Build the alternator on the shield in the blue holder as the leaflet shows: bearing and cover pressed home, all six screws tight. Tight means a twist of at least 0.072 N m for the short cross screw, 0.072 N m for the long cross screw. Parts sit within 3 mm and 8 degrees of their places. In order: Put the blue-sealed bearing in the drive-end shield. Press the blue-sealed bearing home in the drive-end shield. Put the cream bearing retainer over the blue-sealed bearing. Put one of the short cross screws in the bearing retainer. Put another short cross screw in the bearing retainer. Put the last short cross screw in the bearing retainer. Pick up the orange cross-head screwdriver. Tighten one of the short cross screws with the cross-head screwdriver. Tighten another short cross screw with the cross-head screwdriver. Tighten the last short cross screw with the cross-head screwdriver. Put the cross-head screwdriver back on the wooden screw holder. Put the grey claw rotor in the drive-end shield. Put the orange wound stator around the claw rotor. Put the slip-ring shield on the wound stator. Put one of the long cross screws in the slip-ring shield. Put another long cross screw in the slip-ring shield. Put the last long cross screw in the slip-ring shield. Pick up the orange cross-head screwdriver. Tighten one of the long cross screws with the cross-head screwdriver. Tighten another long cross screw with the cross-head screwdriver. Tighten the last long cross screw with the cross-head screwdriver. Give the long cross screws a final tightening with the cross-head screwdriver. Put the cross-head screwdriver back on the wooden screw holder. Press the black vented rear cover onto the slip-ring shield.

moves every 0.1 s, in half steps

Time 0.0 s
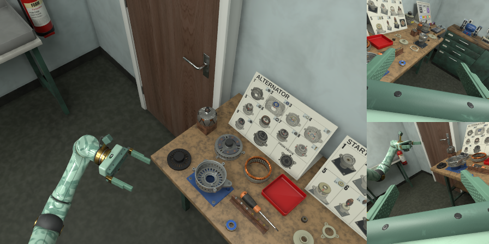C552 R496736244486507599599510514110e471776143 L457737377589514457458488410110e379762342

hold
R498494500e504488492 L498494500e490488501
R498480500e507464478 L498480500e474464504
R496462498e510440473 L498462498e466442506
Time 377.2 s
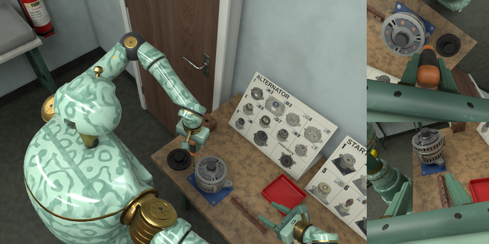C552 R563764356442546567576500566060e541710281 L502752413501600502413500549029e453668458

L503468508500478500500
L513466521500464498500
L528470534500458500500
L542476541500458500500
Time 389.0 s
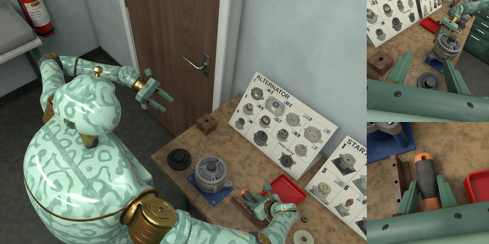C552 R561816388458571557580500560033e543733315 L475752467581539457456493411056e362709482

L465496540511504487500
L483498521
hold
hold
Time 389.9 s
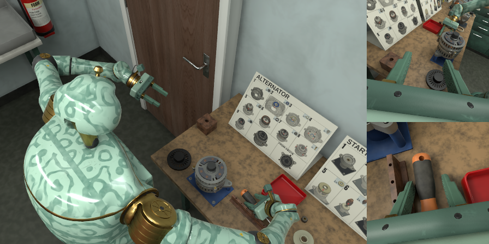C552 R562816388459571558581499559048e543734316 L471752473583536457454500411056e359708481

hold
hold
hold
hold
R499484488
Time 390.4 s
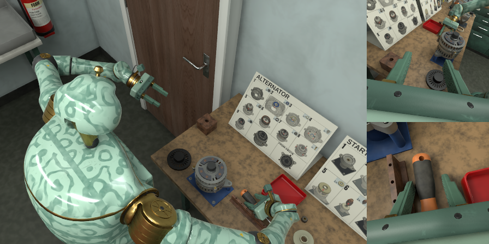C552 R562816388459571558581499558048e543734316 L471752473583536457454500411056e359708481

R503466482
R507444480
R505430488e518450465
R494416498498498500500
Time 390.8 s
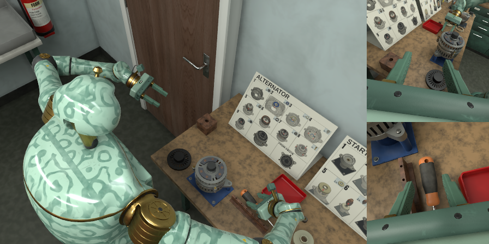C552 R563806385459571557581500559050e546726309 L471752472583536457454500411056e359708481

R479406509498498500503
R465406518500498500500
R452412527500498500505
R444420535
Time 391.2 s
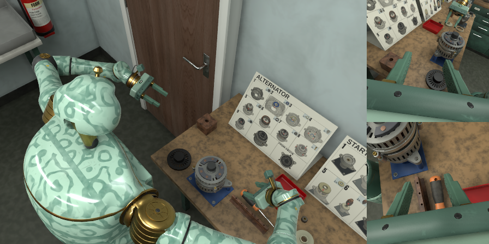C552 R556786388459572556580500560056e548715301 L471752473583536457454500411056e359708481

R435430540498496500503
R427440546
R423448549500498500503
R419458551500498498500
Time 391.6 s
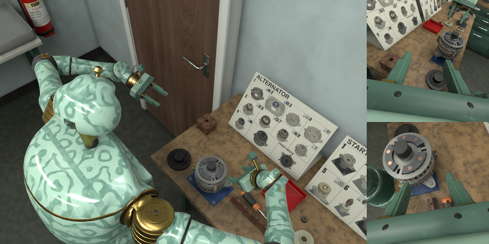C552 R541773398458573554579500561062e550710301 L471752473583536457454500411056e359708481

R417466553498498498503e512484541
R414476555498498500500e513484555
R414486557500496500504e510492561
R412498557e506504568
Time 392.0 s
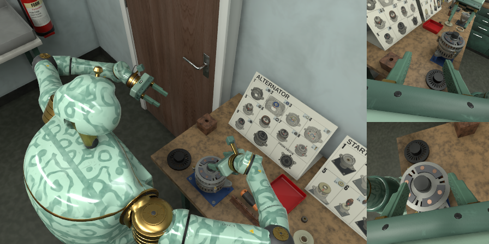C552 R523768410458574552578500563069e552707312 L471752473583536457454500411056e359708481

R412506555498498498503
R415520553
R419532551500498500500
R425550547500498500500
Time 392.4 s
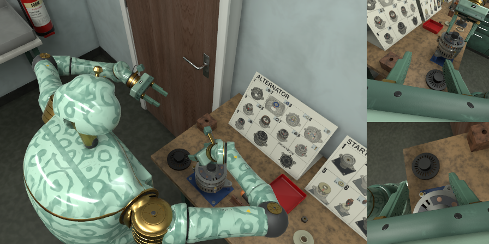C552 R504772422458575550577500564072e551710329 L471752473583536457454500411056e359708481

R433562542498498498500
R446576535
R458586525
R475586516500500498500
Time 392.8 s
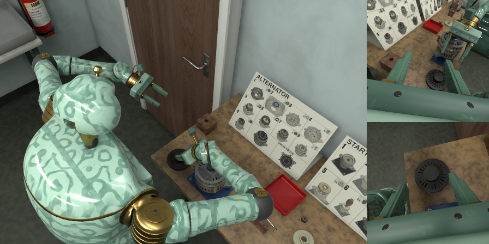C552 R492788430458576549576501565072e546720343 L471752473583536457454500411056e359708481

R488580507e477542523
R496560502e483528513
R498550500e486528505
R494548500502498506500
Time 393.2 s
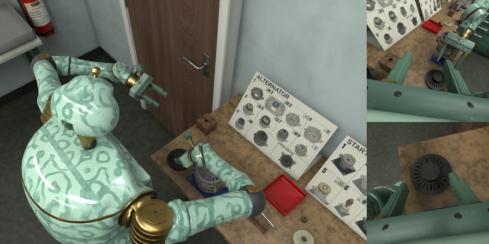C552 R491796431462580547576498565072e543723348 L470751472583536457454500411056e359708481

R504500504502500502500
R502496506
R496496506
hold
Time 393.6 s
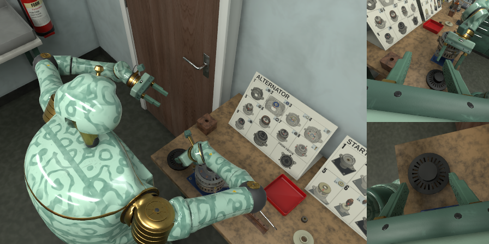C552 R491796432463581546576498565072e543723348 L471752473583536457454500411056e359708481

hold
R491496509
R483494523
R476494529500500500500
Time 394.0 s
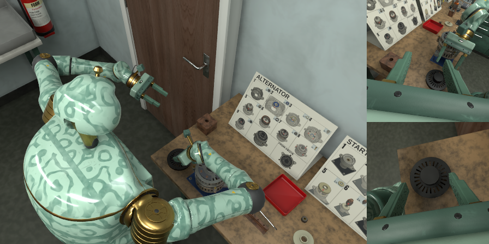C552 R489796434461579547576498565072e542724350 L471752473583536457454500411056e359708481

R476496527498500500500
R479514523494500498500
R483534517490500495500
R489552511488500493500
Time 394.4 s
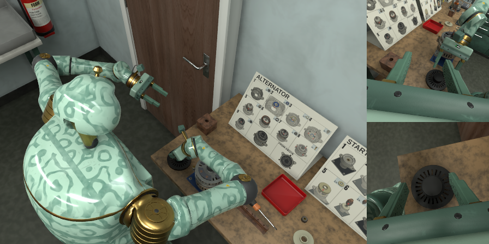C552 R484799439463582543576500565072e538725357 L471752473583536457454500411056e359708481

R496560504489500491500
R498550500
R500536500
R500528500
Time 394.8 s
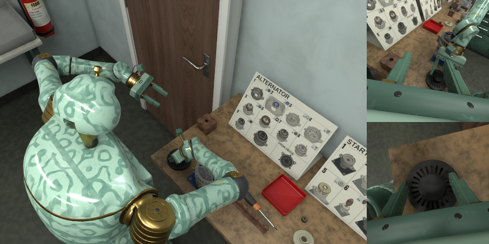C552 R483809439465585539576501565072e533730361 L471752473583536457454500411056e359708481

R500524498
R500514498
hold
hold
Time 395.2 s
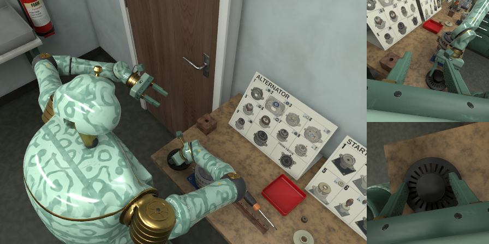C552 R484813439466585539576501565072e531732361 L471752473583536457454500411056e359708481

R500498500500500500460
R500498500500500500460
R500500500500500500460
R498500500500500500490
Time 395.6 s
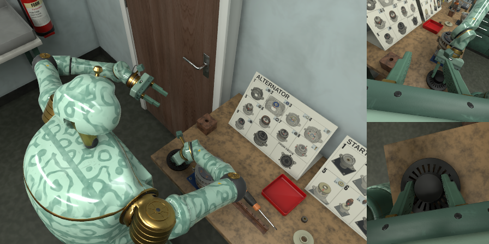C552 R484813440466585539576501565048e531732361 L471752473583536457454500411056e359708481

R500500498500500500490
R500500498500500500490
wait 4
R500482500
R500462500
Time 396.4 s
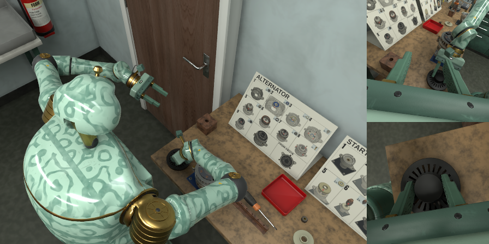C552 R483812439466585539576501565048e532731361 L471752473583536457454500411056e359708481

R502448500e518462503
R500442498
R502432498
R504424496
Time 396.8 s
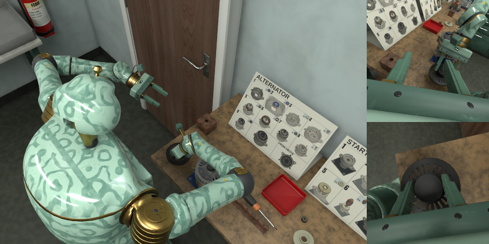C552 R484799439466585539576500565048e536723361 L471752473583536457454500411056e359708481

R511416491
R515412485
R523416477
R532420470498502500500
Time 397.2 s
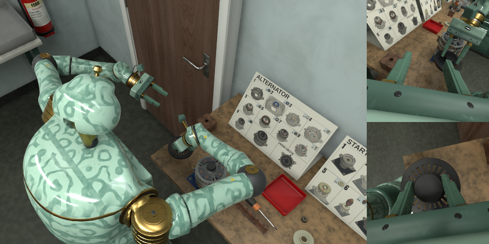C552 R488779435466585539576500565048e543711357 L471752473583536457454500411056e359708481

R542428463
R551438455
R557450447
R562464442
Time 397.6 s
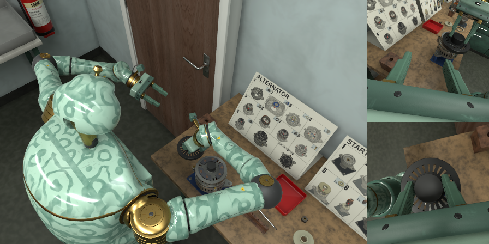C552 R499766425466586539576500565048e549702344 L471752473583536457454500411056e359708481

R566478440
R568490438
R566502438
R562512444
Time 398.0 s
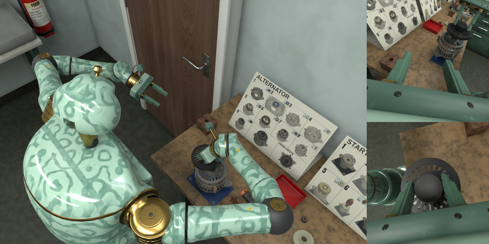C552 R512765414466585540576500565048e553700326 L471752473583536457454500411056e359708481

R547520457
R530520472
R515514487
hold
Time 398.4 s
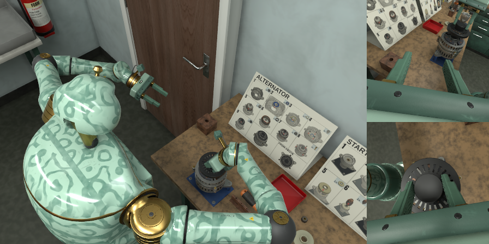C552 R519768407466585539576500565048e553701318 L471752473583536457454500411056e359708481

hold
hold
R494506508
R487514515
R489522511
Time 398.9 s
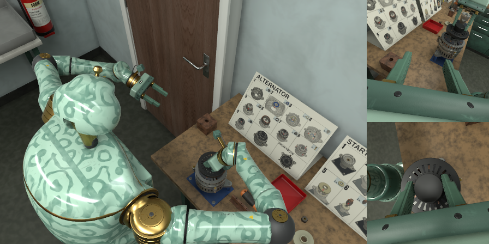C552 R518769408466585539576501565048e553702320 L471752473583536457454500411056e359708481

R496528504
R498528500e500508508
R498526498
R498522500
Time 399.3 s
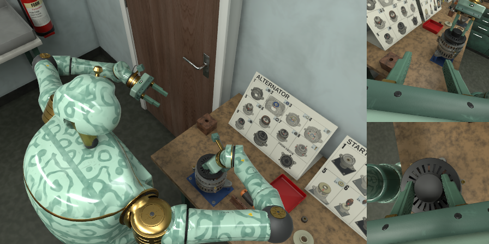C552 R517775410466585539576500565048e553704322 L471752473583536457454500411056e359708481

R498520500
R500518498
R498518500
R498516500
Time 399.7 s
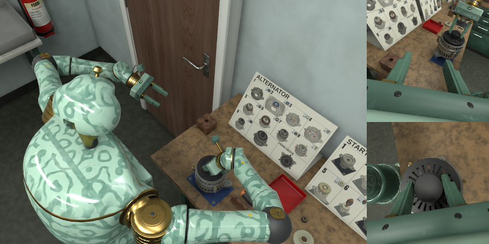C552 R518778410466585540576500565048e552706322 L471752472583536457454500411056e359708481

hold
hold
hold
R494508502
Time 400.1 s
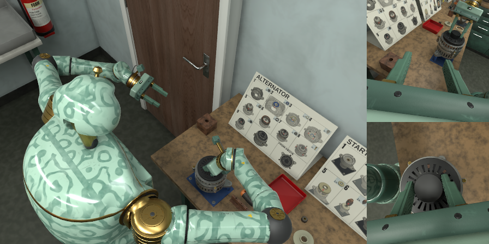C552 R518779409466585540576500565048e552706322 L471752472583536457454500411056e359708481

R494502504
R494496504
R494492504
R494490504
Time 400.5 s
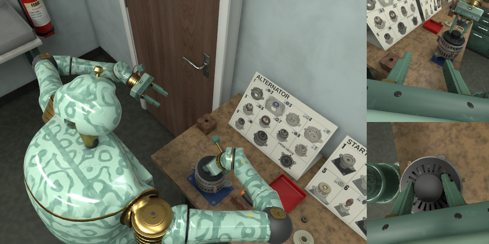C552 R518779409467586539576500564048e552706322 L471752473583536457454500411056e359708481

hold
hold
R494494504
R494496504500498502521
R494498504
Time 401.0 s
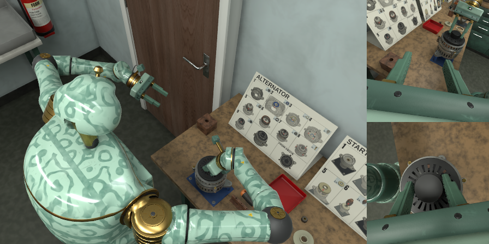C552 R518779409467586539576500565050e552706323 L471752472583536457454500411056e359708481

hold
hold
hold
hold
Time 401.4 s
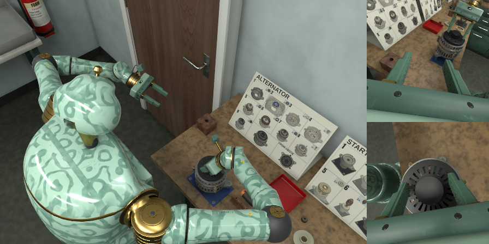C552 R517778410466585539576501565069e552706323 L471752473583536457454500411056e359708481

hold
R506486492
R515472483
R522466473
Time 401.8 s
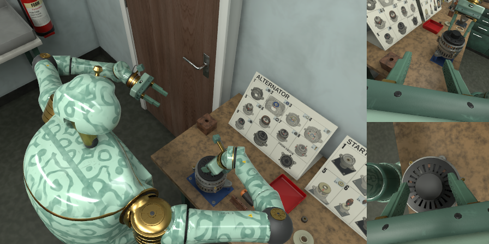C552 R519776408466585539576501565069e553704320 L471752473583536457454500411056e359708481

R528466466
R537464456
R545464447
R548464441
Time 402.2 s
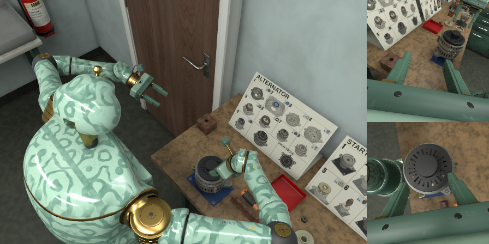C552 R527768399466585540576500565069e552700308 L471752473583536457454500411056e359708481

R548464441498500500500
R545466447
R541472454
R530480468
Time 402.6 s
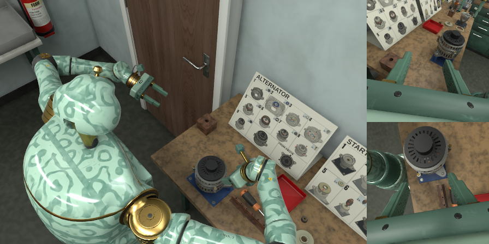C552 R536761387466585539576500565069e549697296 L471752473583536457454500411056e359708481

R517488479
R509494489
hold
hold
